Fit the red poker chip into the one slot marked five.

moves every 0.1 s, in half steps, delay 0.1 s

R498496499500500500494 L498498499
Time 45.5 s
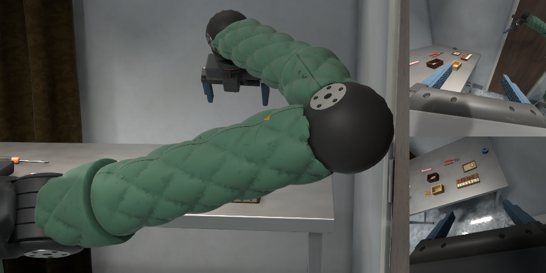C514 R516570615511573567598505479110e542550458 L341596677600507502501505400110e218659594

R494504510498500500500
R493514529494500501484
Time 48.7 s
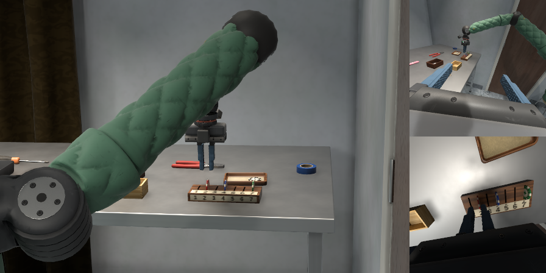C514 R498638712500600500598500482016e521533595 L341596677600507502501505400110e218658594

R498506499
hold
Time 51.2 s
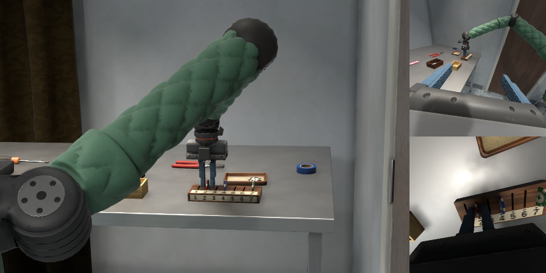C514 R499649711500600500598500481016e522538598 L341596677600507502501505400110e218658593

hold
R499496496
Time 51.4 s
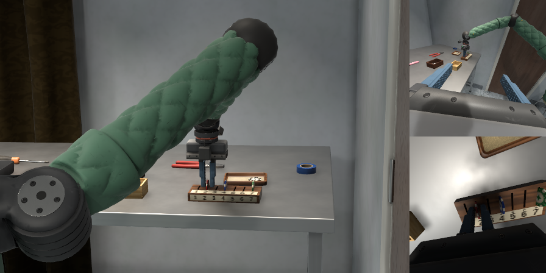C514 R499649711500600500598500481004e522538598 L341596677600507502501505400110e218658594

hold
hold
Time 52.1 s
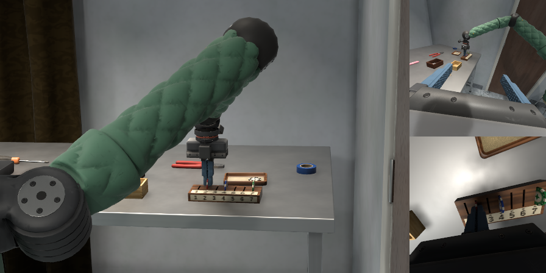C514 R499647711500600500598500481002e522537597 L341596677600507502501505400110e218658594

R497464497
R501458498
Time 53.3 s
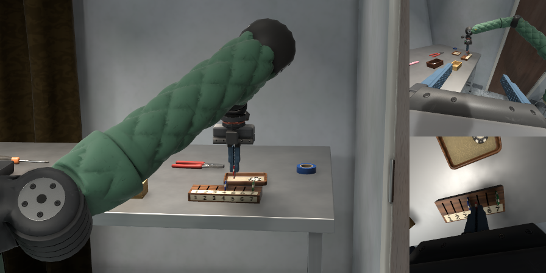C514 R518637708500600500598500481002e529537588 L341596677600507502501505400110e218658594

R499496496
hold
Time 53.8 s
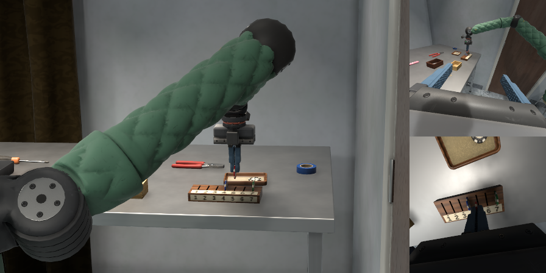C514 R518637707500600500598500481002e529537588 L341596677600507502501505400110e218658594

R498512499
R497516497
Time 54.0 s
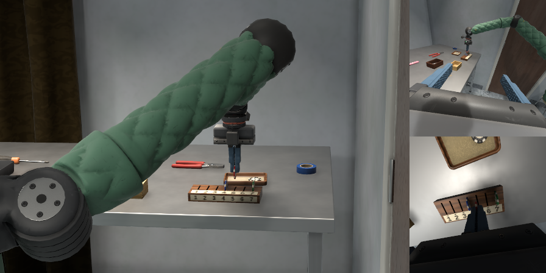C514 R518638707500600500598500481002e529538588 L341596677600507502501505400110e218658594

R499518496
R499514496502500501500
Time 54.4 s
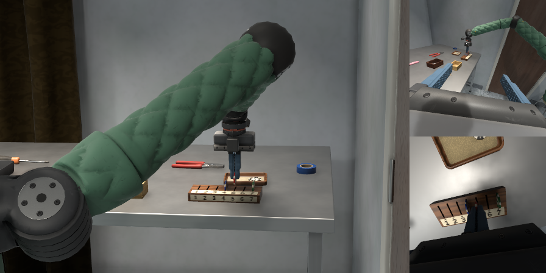C514 R518643707500600500598500481002e530539589 L341596677600507502501505400110e218658594

hold
hold
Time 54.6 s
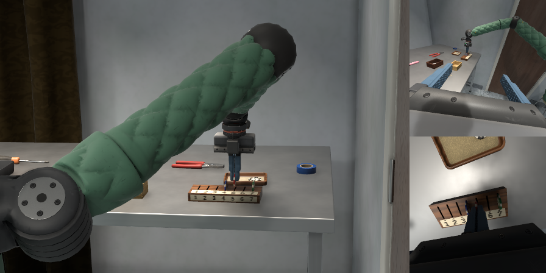C514 R518644708499600501598501481002e530540589 L341596677600507502501505400110e218658594

hold
R499496496
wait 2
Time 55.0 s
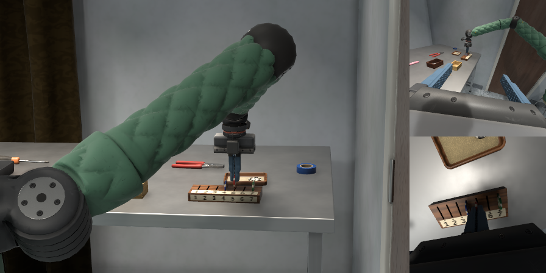C514 R518644707499600501598501481002e530540589 L341596677600507502501505400110e218658594

hold
hold
hold
R498496499
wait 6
R500498498500500498500
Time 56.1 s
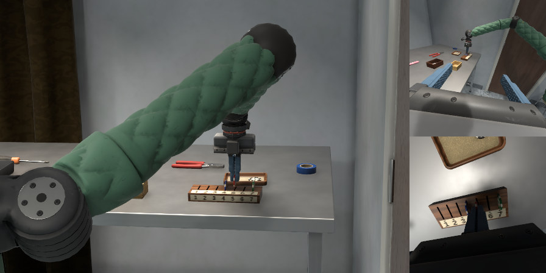C514 R518644708499600501598501481002e530540589 L341596677600507502501505400110e218658594

R500500498
R498500499
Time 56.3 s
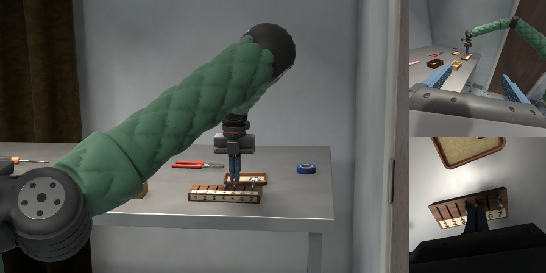C514 R518644708500600500598500481002e530540590 L341596677600507502501505400110e218658594

R497502497
R499504496
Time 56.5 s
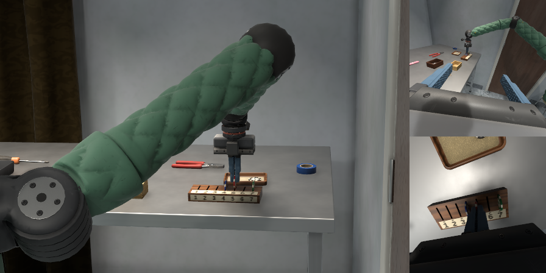C514 R518645708500600500598500481002e529540590 L341596677600507502501505400110e218658594

R499506496
R499510496
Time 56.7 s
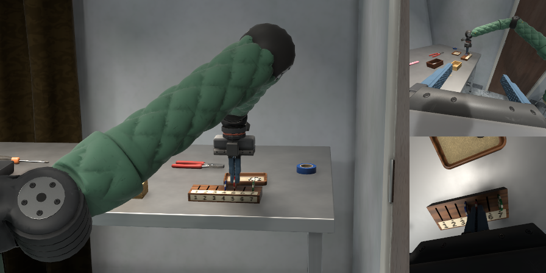C514 R518646707500600500598500481002e530540590 L341596677600507502501505400110e218658594

R498508499
R498506499
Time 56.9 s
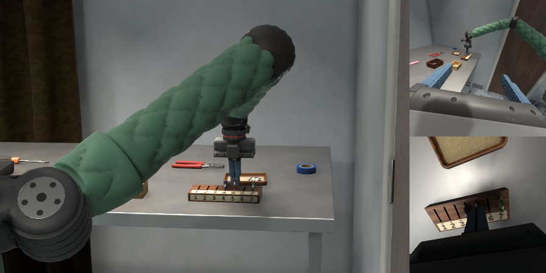C514 R518647707500600500598500481002e530541590 L341596677600507502501505400110e218658594

R497502497
R499500496
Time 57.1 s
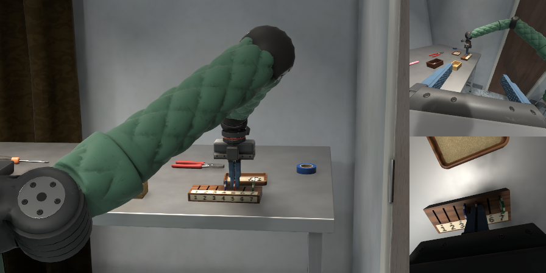C514 R518648708500600500598500481002e529541591 L341596677600507502501505400110e218658594

hold
hold
hold
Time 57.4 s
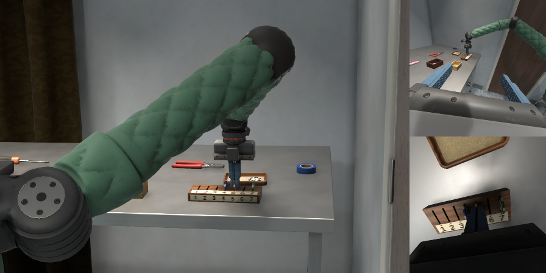C514 R518649707500600500598500481002e530541591 L341596677600507502501505400110e218658594

R498498499500500500513
hold
hold
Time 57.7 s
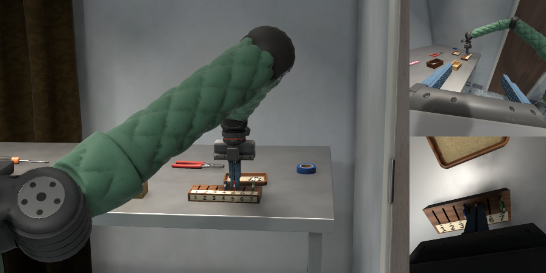C514 R518649707500600500598500481008e530541591 L341596677600507502501505400110e218658594

hold
R499488496
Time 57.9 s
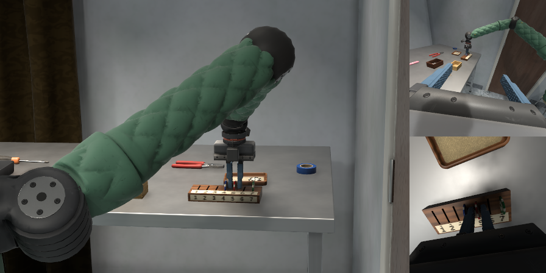C514 R518649708500600500598500481015e530541591 L341596677600507502501505400110e218658594

R499480496
R498466499
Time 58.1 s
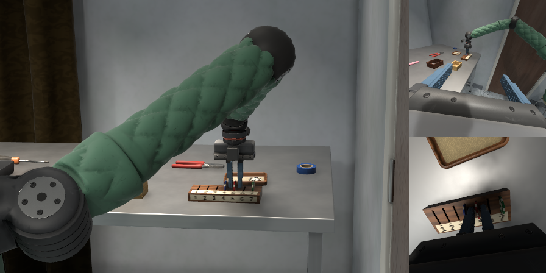C514 R518648707500600500598500481015e530541591 L341596677600507502501505400110e218658594

R498450499
R497432497500500500523
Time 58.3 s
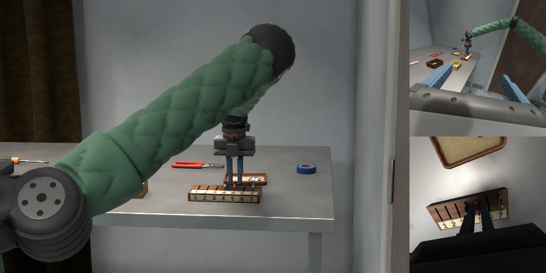C514 R518644708500600500598500481015e530540590 L341596677600507502501505400110e218658593

R499420496e492486500
R500412498500500498540e490484500
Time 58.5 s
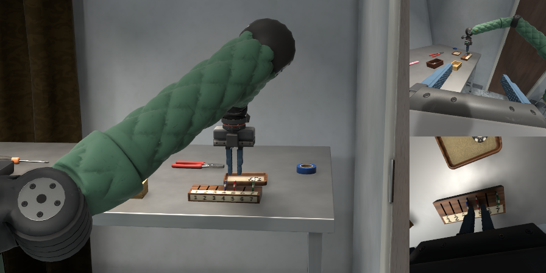C514 R518637707500600500598500481016e529537588 L341596677600507502501505400110e218658593

R500416498500500498540
R498430499500500500540
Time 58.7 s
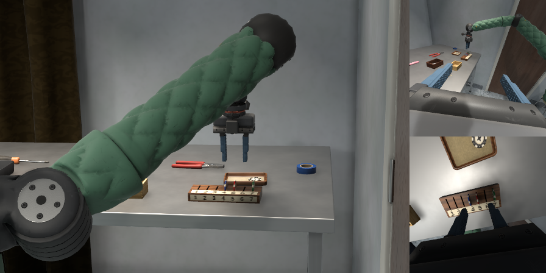C514 R518627707500600500598500481058e529535586 L341595677600507502501505400110e218658593

R498448499500500500540
R497470497500500500524
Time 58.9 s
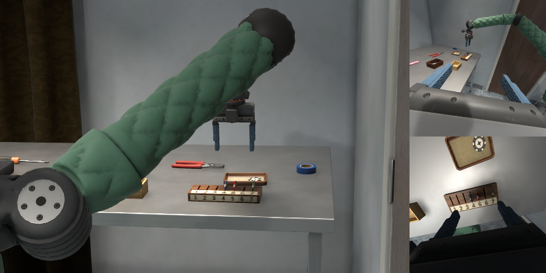C514 R518621707500600500598500482096e529532584 L341596677600507502501505400110e218658593

R497484497
hold
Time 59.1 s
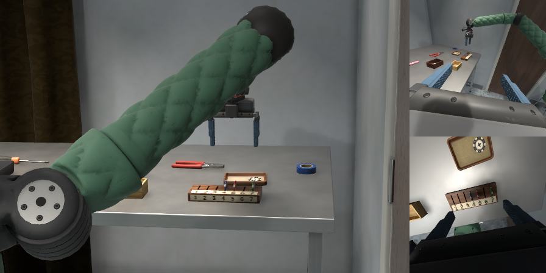C514 R518618707500600500598500482110e528531584 L341596677600507502501505400110e218658594

hold
hold
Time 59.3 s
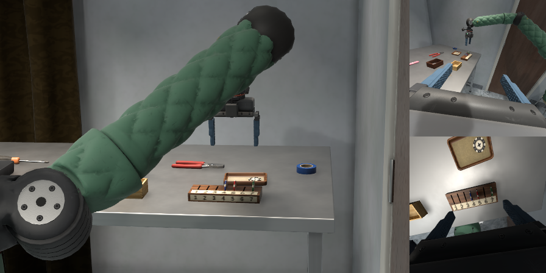C514 R518618707500600500598500482110e528531583 L341596677600507502501505400110e218658594

hold
hold
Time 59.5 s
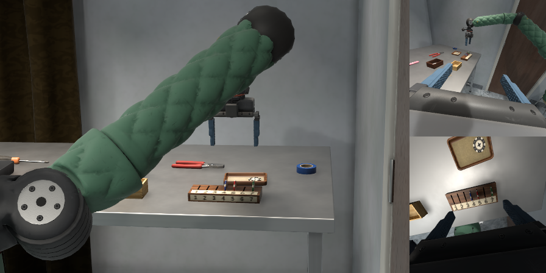C514 R518618707500600500598500482110e528531583 L341596677600507502501505400110e218658594

hold
hold
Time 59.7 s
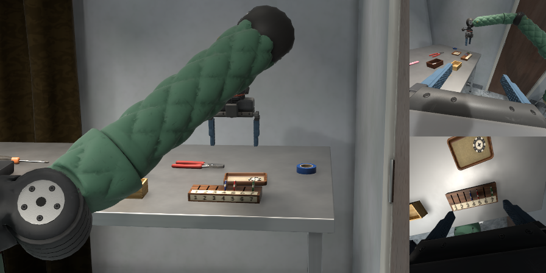C514 R518618707500600500598500482110e528531583 L341596677600507502501505400110e218658594

hold
hold
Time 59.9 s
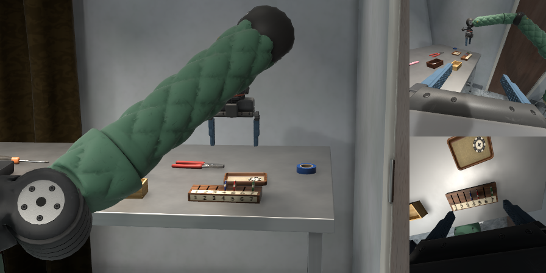C514 R518618707500600500598500482110e528531583 L341596677600507502501505400110e218658594

done
